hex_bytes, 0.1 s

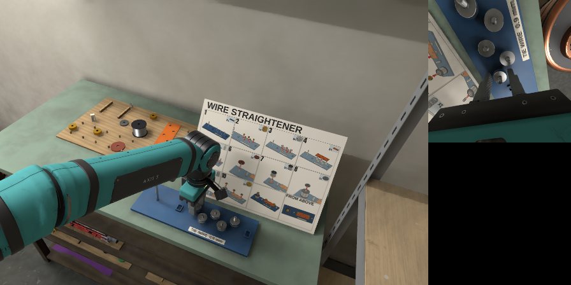R -4 725 524, 0 100 0, -52 0 -86, 34. Camera 763, 4 67 74, 100 -7 0

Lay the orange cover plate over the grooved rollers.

7F87FD7608008008009F6
